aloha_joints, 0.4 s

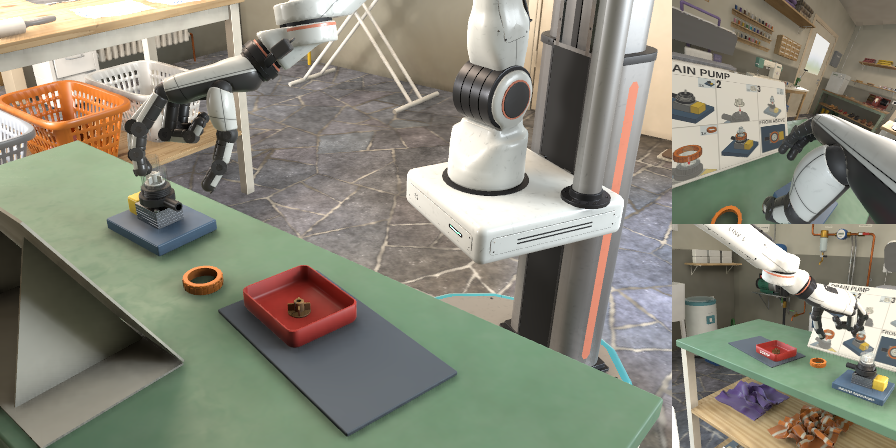R joints -14 -1 120 -72 20 97, 676 116 933, 37 22 -90, 87 -43 25, 78, tips 22 17 177, 34 116 178, 9 116 178, -14 57 93, -30 56 84. Torso joints 350. Camera 798 1101 1355, -31 -82 -47, -93 36 -2
[-0.240, -0.020, 2.100, -1.255, 0.349, 1.697, 0.57, 0.022, 0.017, 0.177, 0.034, 0.116, 0.178, 0.009, 0.116, 0.178, -0.014, 0.057, 0.093, -0.030, 0.056, 0.084, 0.350]

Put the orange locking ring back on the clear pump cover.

[-0.194, 0.018, 2.077, -0.697, 0.175, 1.018, 0.57, 0.022, 0.017, 0.177, 0.034, 0.116, 0.178, 0.009, 0.116, 0.178, -0.014, 0.057, 0.094, -0.030, 0.056, 0.084, 0.350]
